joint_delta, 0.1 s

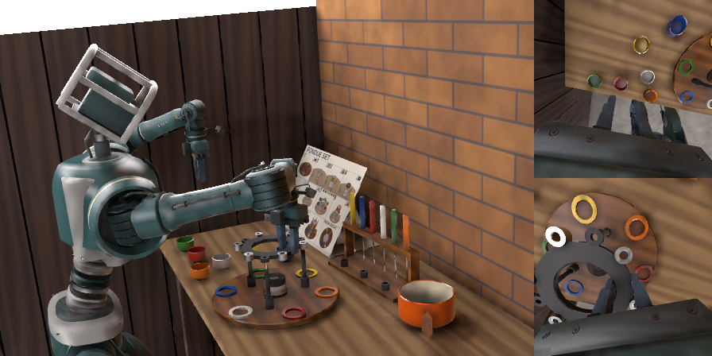R joints 104 31 -104 100 -79 82 -143, 452 -110 164, -1 -2 -100, 49 -87 1, 28. L joints 100 77 -75 121 -75 110 -134, 342 335 273, 0 0 -100, -1 -100 0, 26. Torso joints 380. Base. Camera -104 -1618 803, 31 91 -27, 94 -34 -8

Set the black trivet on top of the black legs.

R486501499492497485510472 L500500500501500500500500
